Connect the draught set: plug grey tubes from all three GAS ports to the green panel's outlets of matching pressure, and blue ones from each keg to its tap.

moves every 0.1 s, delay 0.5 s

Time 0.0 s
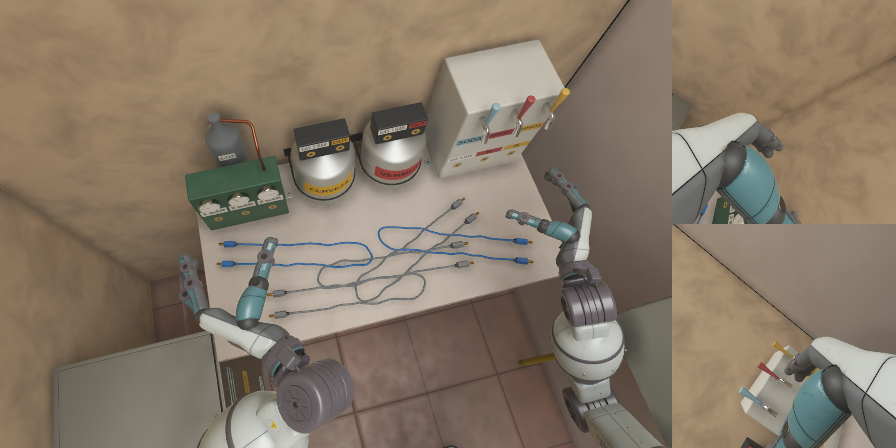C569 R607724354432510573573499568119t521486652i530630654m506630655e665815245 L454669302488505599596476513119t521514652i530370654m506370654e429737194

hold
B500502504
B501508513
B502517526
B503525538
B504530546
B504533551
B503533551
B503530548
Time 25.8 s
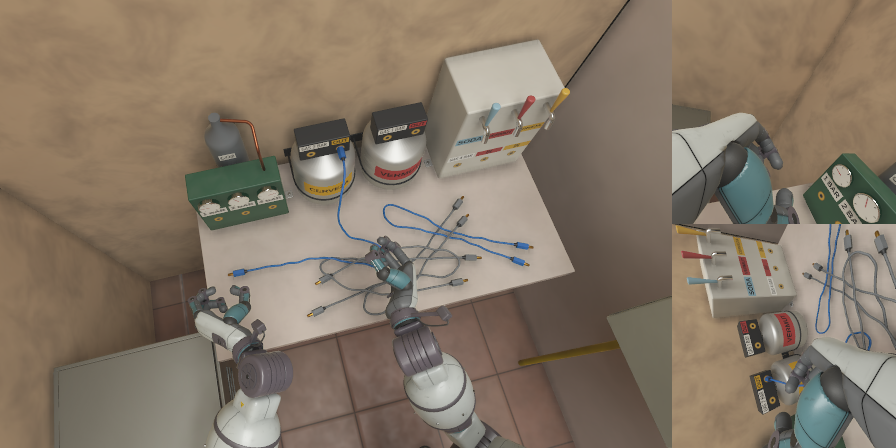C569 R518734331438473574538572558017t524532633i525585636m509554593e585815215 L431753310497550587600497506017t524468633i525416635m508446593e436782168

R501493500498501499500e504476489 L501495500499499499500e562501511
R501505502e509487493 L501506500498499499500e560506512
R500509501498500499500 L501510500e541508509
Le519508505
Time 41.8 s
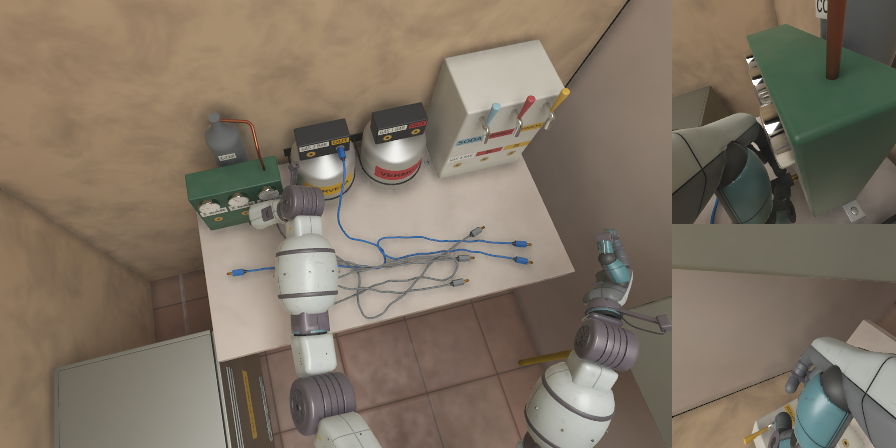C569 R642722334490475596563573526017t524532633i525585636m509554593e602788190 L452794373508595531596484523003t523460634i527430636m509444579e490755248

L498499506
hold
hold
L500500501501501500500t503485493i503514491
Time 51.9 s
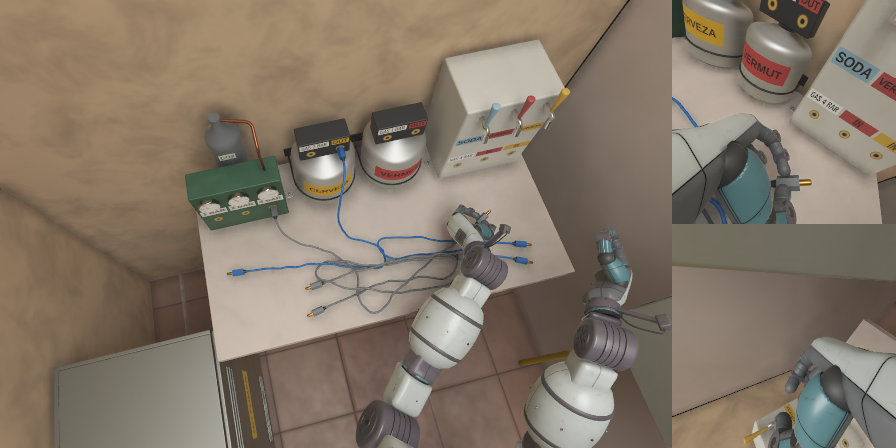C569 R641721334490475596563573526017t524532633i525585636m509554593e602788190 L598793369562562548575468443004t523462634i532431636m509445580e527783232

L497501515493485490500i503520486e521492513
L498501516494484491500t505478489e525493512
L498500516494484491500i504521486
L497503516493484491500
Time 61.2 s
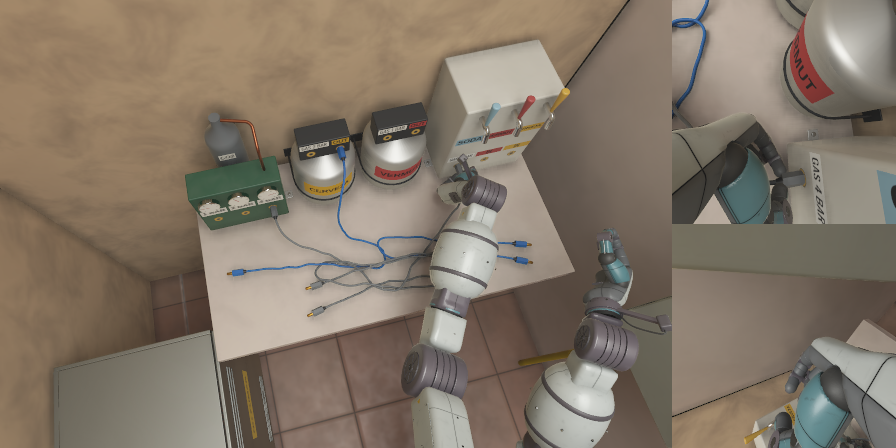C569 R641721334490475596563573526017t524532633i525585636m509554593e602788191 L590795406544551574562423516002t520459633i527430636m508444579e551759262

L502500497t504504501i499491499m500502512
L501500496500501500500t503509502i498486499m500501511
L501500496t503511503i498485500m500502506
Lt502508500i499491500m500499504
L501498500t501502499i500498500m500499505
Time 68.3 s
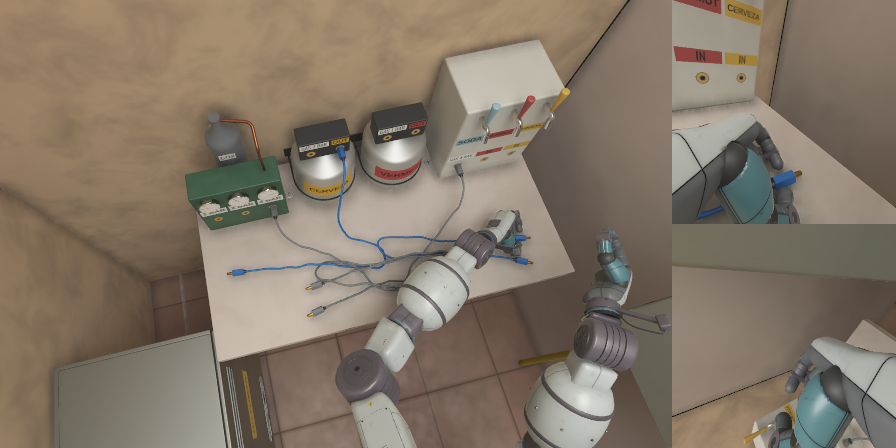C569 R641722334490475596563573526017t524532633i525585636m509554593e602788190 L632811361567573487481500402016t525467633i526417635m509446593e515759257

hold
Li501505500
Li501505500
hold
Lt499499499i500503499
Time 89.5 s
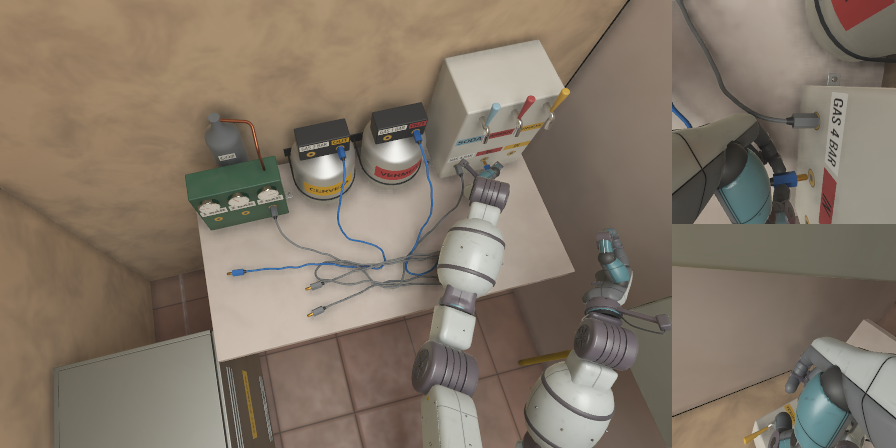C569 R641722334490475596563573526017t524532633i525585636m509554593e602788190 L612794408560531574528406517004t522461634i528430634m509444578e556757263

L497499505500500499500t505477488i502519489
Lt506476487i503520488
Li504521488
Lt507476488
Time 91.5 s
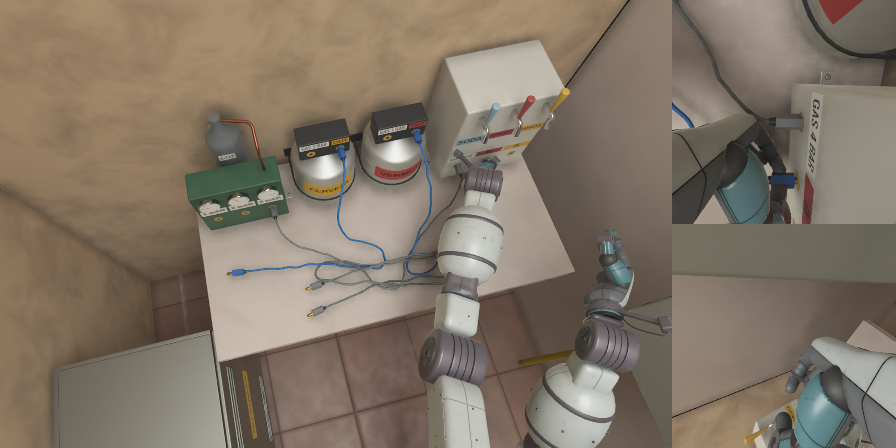C569 R642721333490475596563573526017t524532633i525585636m509554593e602788190 L611795413560532573525405521002t518459632i527429635m509444578e559748269

L500495513500503501500e497480513
L501497513e500479513
L501500513e502479512
L499503509e500484509
L496504509500503501500e500488508
L496502509500503502500e501489507
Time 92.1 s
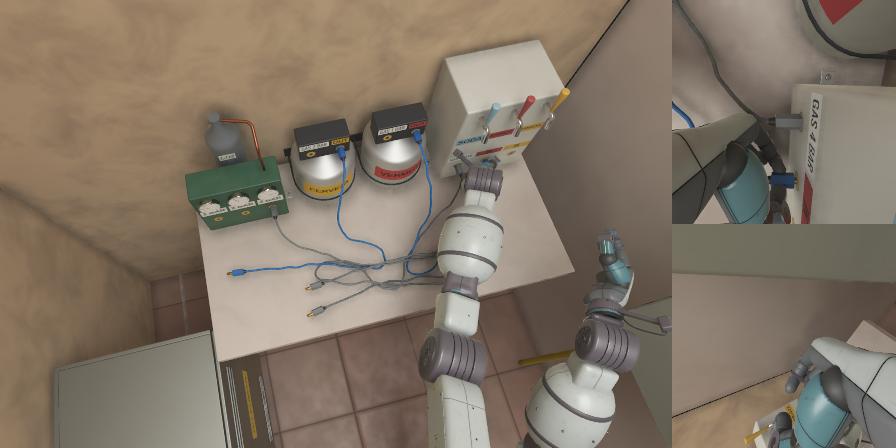C569 R642721333490475596563573526017t524532633i525585636m509554593e602788190 L611795413560532573524405521002t518459632i527429634m509444578e558747269

L497500510
hold
hold
hold
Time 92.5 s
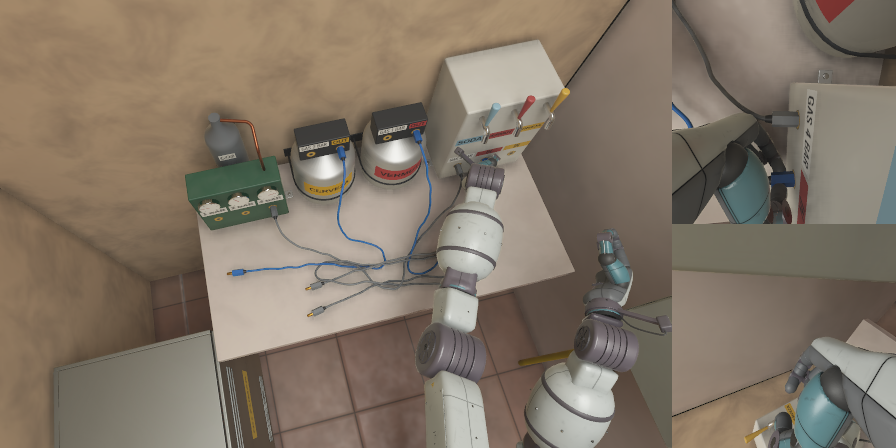C569 R641721333490475596563573526017t524532633i525585636m509554593e602788190 L611794414560532574525406521002t519459632i527429634m509444578e557744271

L498500504502504501500t508480491i504519490m500500502
L499501499503505501500t506491496i501506496m500501506
L500501498t505503500i499492500m500500507
L500501497502503500500t504508502i498487501m500502510
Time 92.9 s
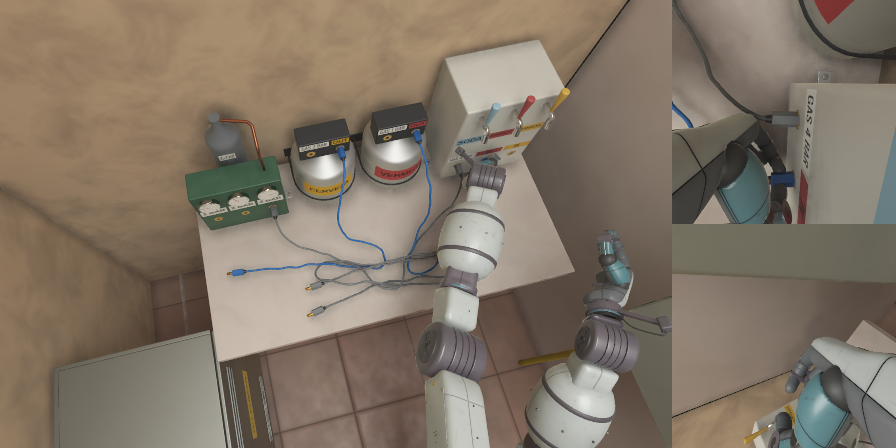C569 R642722333490475596563573526017t524532633i525585636m509554593e602788190 L611795414559533573526406522002t519459632i527429634m509444578e557744272

L499500497t504509502i498485502m500501509
Lt501508501i498488501m500500508
L499499499500502500500t500502499i499493500m500499507
Lm499498506
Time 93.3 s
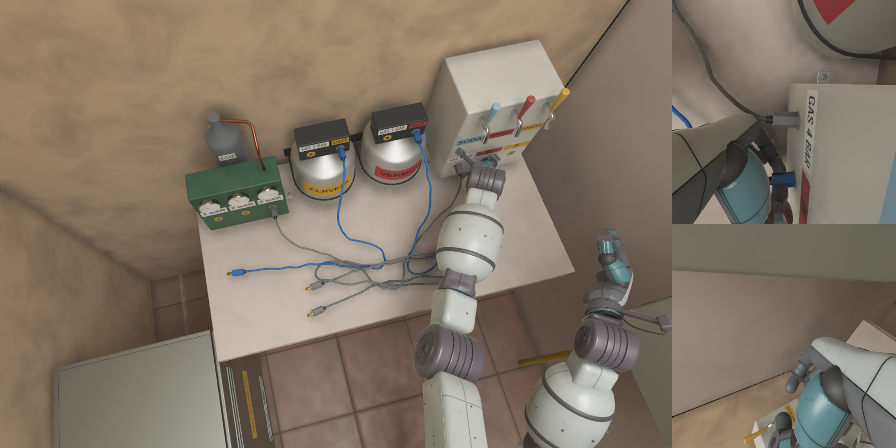C569 R642722334490475596563573526017t524532633i525585636m509554593e602788190 L611795414560532573527406520003t520460633i527429634m509445580e556746270

L500500500i500499500
Li500501500
Li500502500
Li500503500
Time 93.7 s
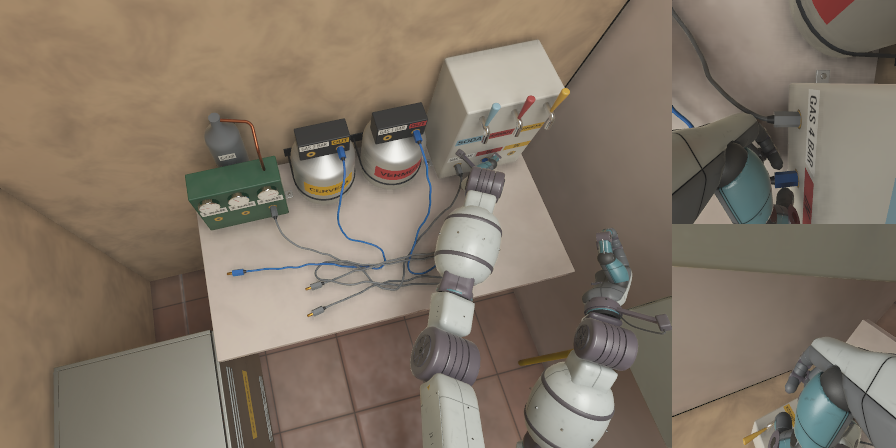C569 R641722334490475596563573526017t524532633i525585636m509554593e602788190 L612794413561531573528406518018t525468634i525414635m509447590e555748269

Li500503500
L500501496500499502500i500503500m500498502
L500499489499497506500
L501496483497494510500i500502500
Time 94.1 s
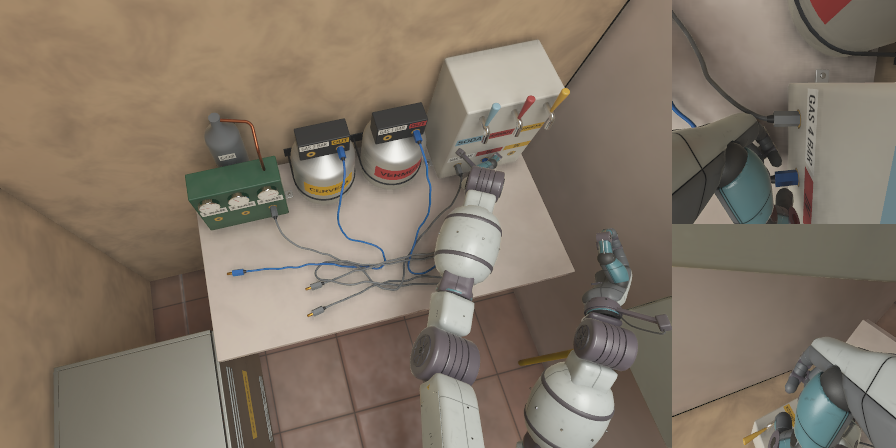C569 R641722334490475596563573526017t524532633i525585636m509554593e602788190 L612794413562532572528406518019t524468633i525412635m508446594e555748269

L501492482496491513500
L501488484495489515500m501500500
L500487485494488516500m500501498
L498486485497493515500m500501498e512497500
L495487484502504511500m500501498e494513491
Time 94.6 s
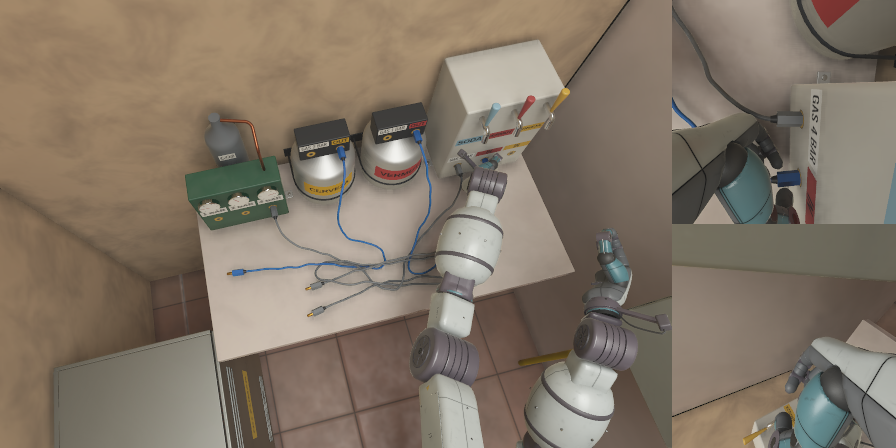C569 R641722334490475596563573526017t524532633i525585636m509554593e602788190 L611794411559534573531407519018t524468633i525415635m508445595e555750268

L492490481505513508500i500499500e477525485
L489492480507516507500e467528483
L488494481508517506500e464525482
L488496482508517506500e463521482
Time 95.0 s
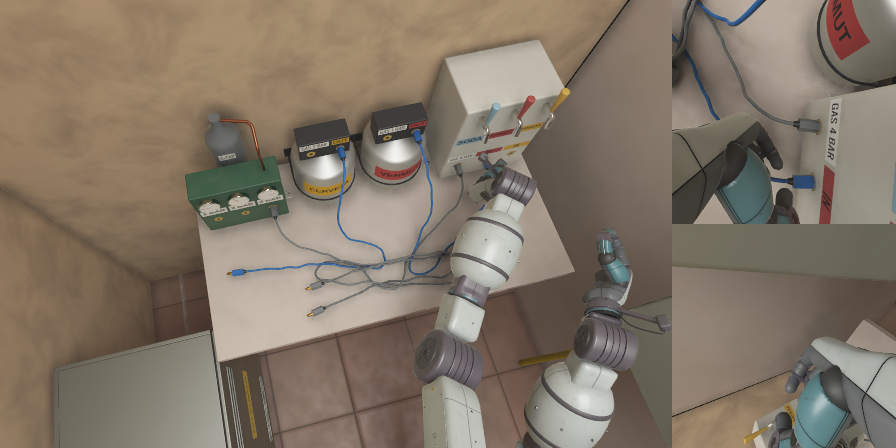C569 R641722334490475596563573526017t524532633i525585636m509554593e602788190 L610791404541549577545416530017t524468633i525416635m509445595e558750268

L489497483508518506500e463518483
L489499484507518506500e463515484
L488500484507517506500e463512485
L488498485508517506500
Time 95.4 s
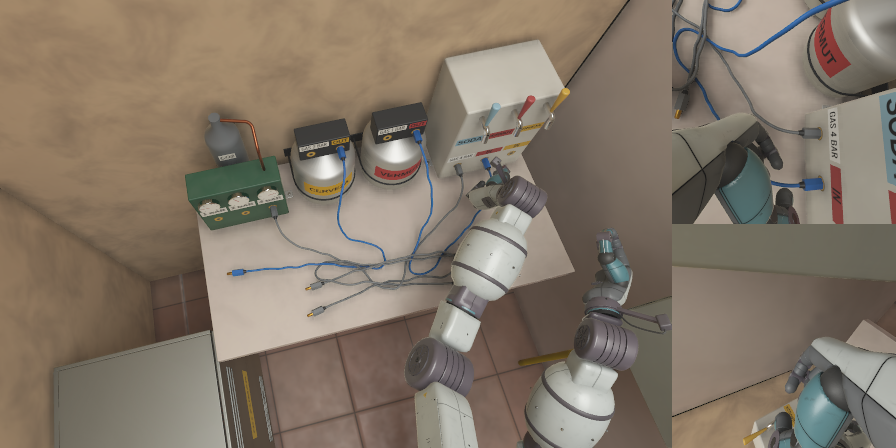C569 R641722334489475596563573526017t524532633i525585636m509554593e602788190 L608786397543550575559421519017t524468633i525416635m509445593e551757263

L488499486508517506500
L489501486507517506500
L489500486507517506500
L489500486507517506500
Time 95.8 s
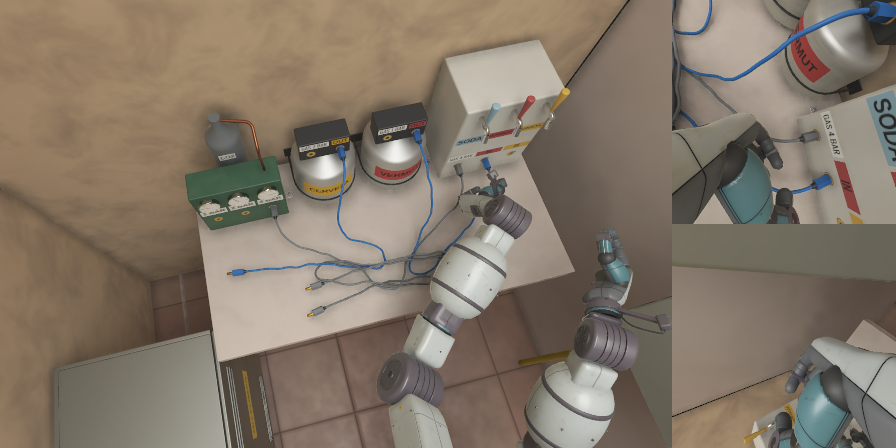C569 R642722334489475596563573526017t524532633i525585636m509554593e602788190 L604785390556547568568427495017t524468633i525415635m509446593e536765256

L489501486507518506500e463497489
L489501487508518506500e463494491
L488501488508517506500
L488502488507517506500
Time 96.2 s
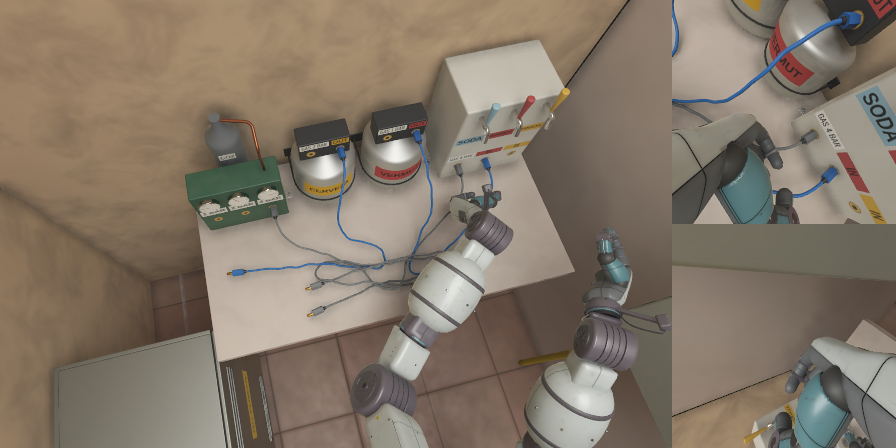C569 R641722334489475596563573526017t524532633i525585636m509554593e602788190 L599784383567546559570435471017t524468633i525415635m509446593e522768251

L489500488507517506500
L489501488507517506500
L490501487507517505500
L489501488507517505500
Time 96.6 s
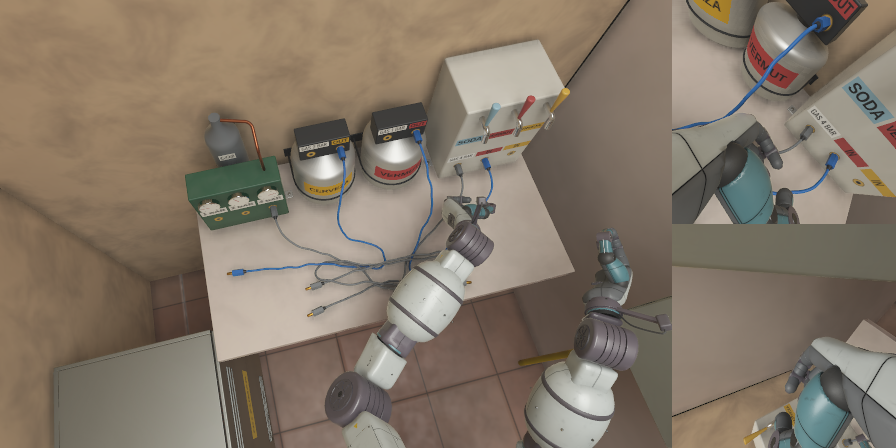C569 R641722334489475596563573526017t524532633i525585636m509554593e602788190 L595784377575547546566446448017t524468633i525415635m509446593e508767246

L489502488507518506500e469482497
L489502488507518506500e470480498
L489503488507517506500e473480498
L490503487507517506500
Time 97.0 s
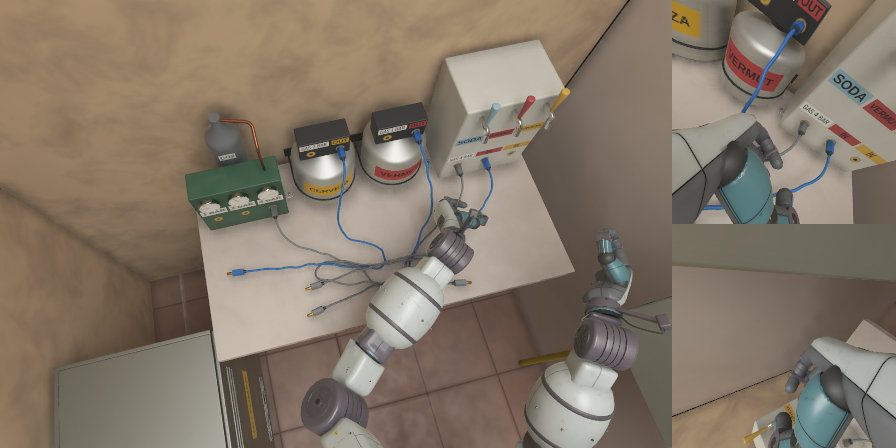C569 R641722334489475596563573526017t524532633i525585636m509554593e602788190 L591785372580551533556458429017t524468633i525415635m509446593e495764243

L490503487507517506500
L489504487507518506500
L489506487507518506500
L489506487507517506500
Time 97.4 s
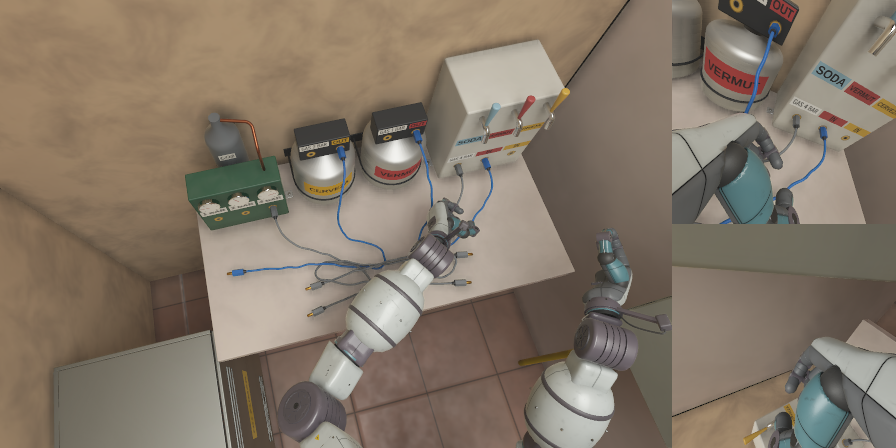C569 R641722334489475596563573526017t524532633i525585636m509554593e602788190 L587786366581555518539470413017t524468633i525415635m509446593e483758241

L489508486507517506500
L489510486507517506500
L491513489507517506500e492488502
L494516492507516505500e497493503
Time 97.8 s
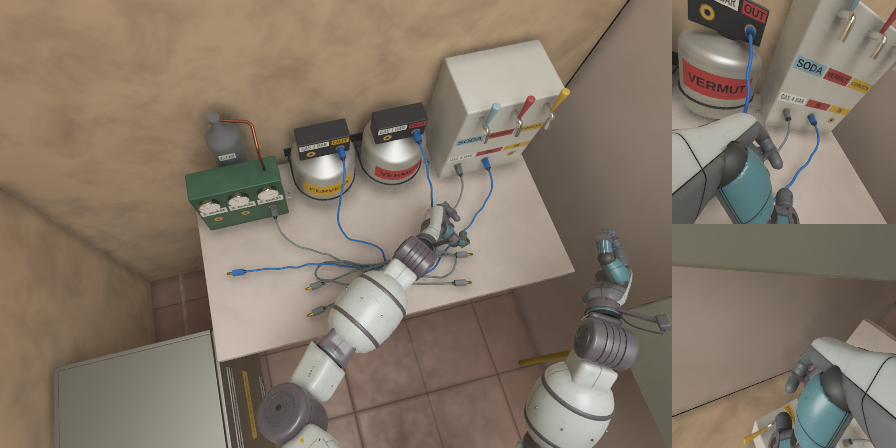C569 R641722334490475596563573526017t524532633i525585636m509554593e602788190 L583787360579561505519483403017t524468633i525415635m509446593e474750240

L496515495505513504500
hold
L500502499501502501500
hold
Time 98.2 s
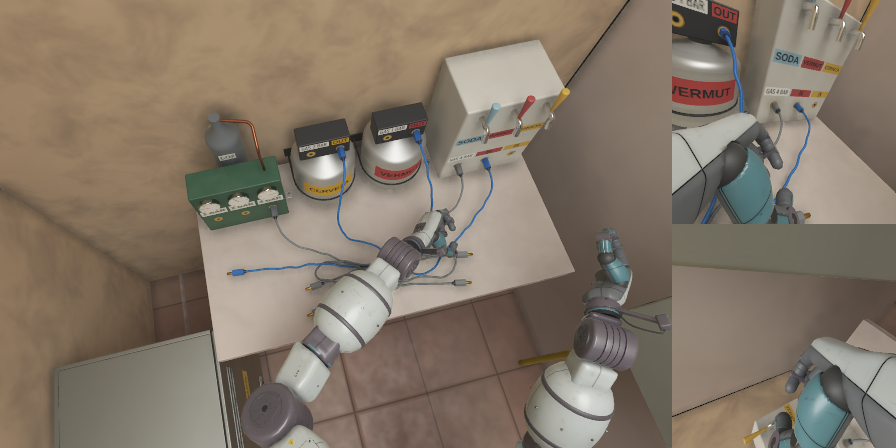C569 R641722334490475596563573526017t524532633i525585636m509554593e602788190 L578791354573568494497494400017t524468633i525415635m509446593e468743240

hold
Le502505498
Le507515494
Le512525489
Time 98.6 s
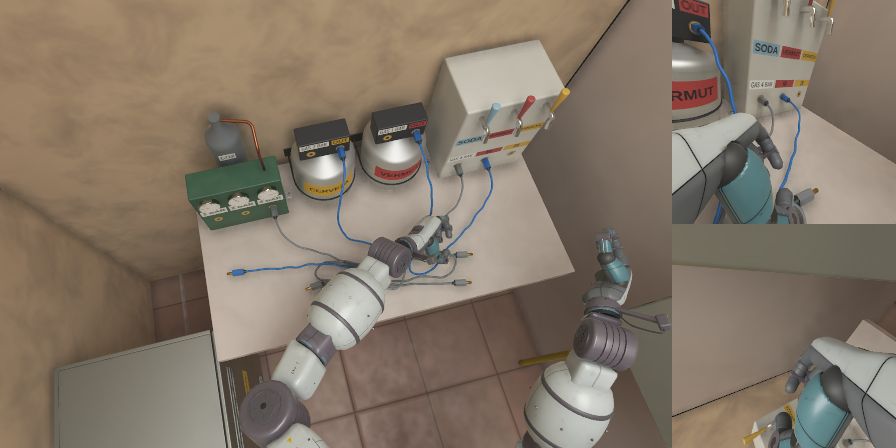C569 R641722334490475596563573526017t524532633i525585636m509554593e602788190 L576797351567573487480501402017t524468633i525415635m509446593e467742241

L500500500e515529487
Le517530487
Le519529488
Le521529488
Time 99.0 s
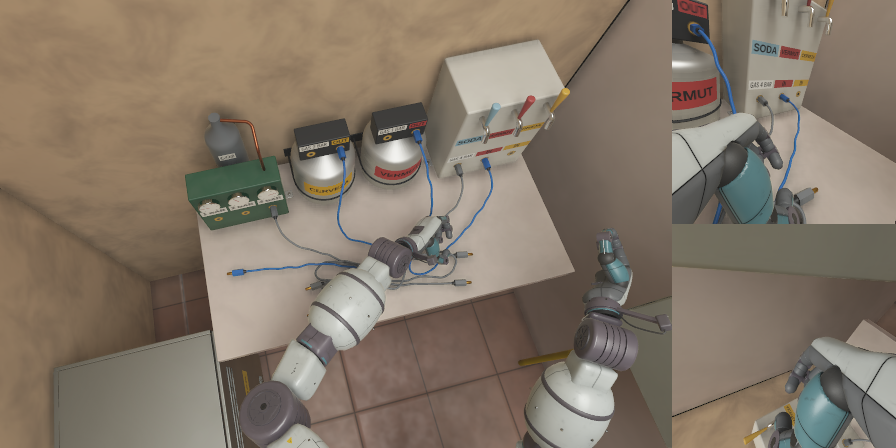C569 R641722334490475596563573526017t524532633i525585636m509554593e602788190 L576797351567573487480501402017t524468633i525415635m509446593e467742241

Le523529489
L501500500e525529489
Le528528490
Le530526490
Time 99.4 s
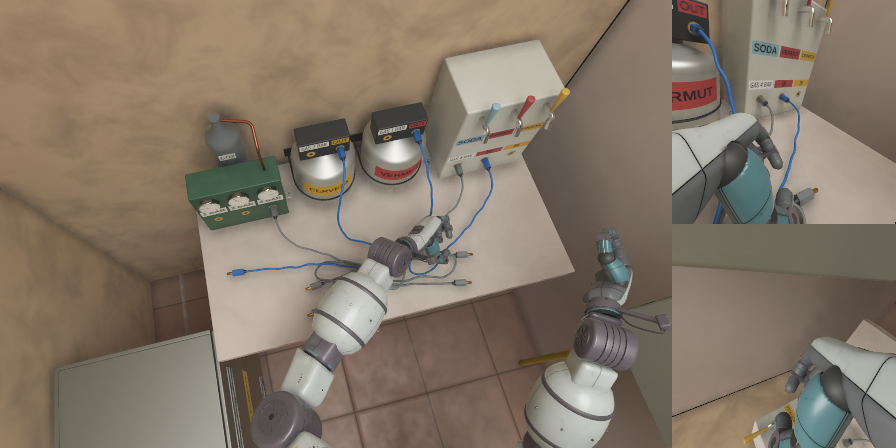C569 R641722334489475596563573526017t524532633i525585636m509554593e602788190 L576796351567573487480501402017t524468633i525415635m509446593e473753236

Le532525491
Le534524491
Le536523493
Le538521494
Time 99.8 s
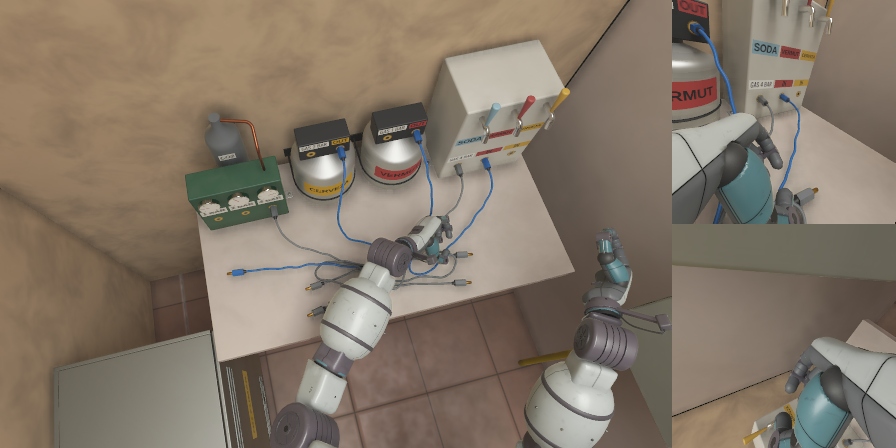C569 R641722334489475596563573526017t524532633i525585636m509554593e602788190 L576797351567573487480501402017t524468633i525415635m509446593e482765231

Le540519495
L501499501e541516496
Le542514498
Le543512499
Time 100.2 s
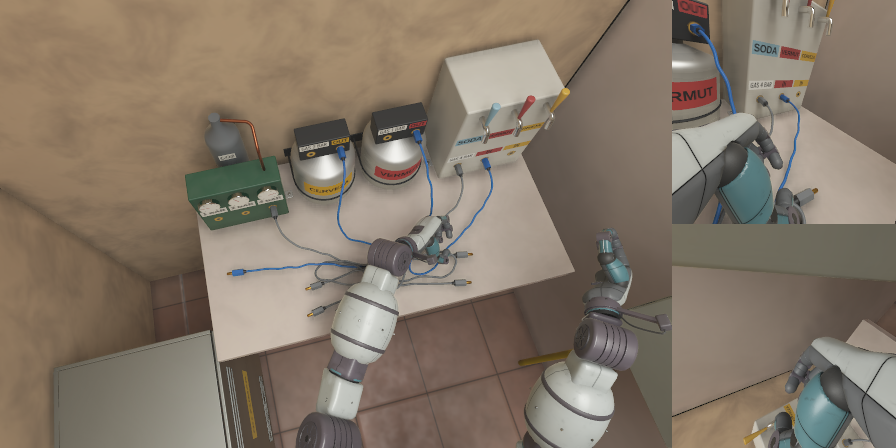C569 R641722334490475596563573526017t524532633i525585636m509554593e602788190 L576797351567573487480501402017t524468633i525415635m509446593e495776226

Le533508500
hold
hold
hold
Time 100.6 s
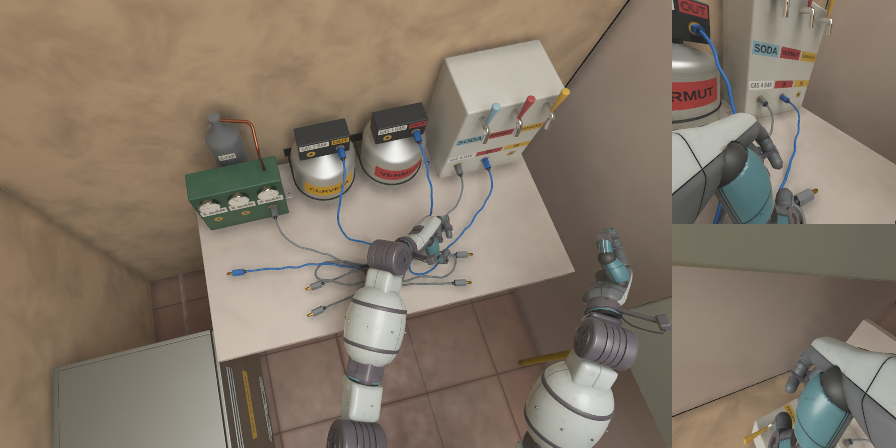C569 R641721334490475596563573526017t524532633i525585636m509554593e602788190 L576797351567573487480501402017t524468633i525415635m509446593e511784224

hold
L502501500500499500500
L511509496500493500500e496506487
L522519492500487500500e492510476
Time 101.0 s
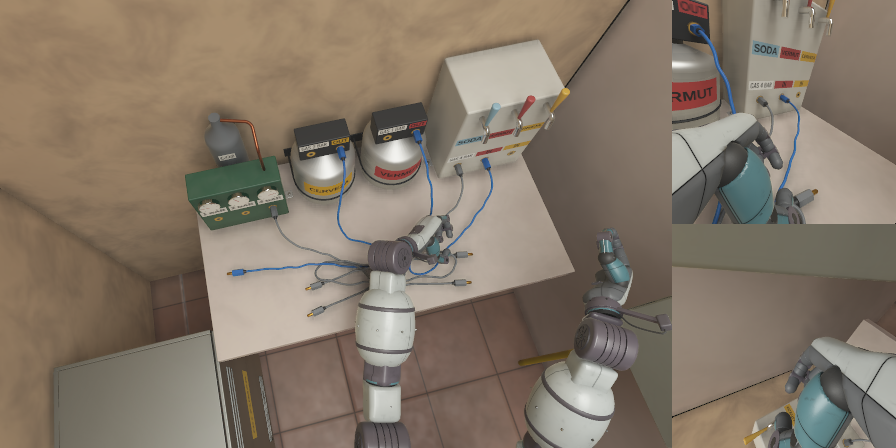C569 R642722334490475596563573526017t524532633i525585636m509554593e602788190 L576797351567573487480501402017t524468633i525415635m509446593e524787223

L527527489500483500500e497513469
L525527491500483500500e504512472
L518525494500489500500e499507482
L510522498e496503491
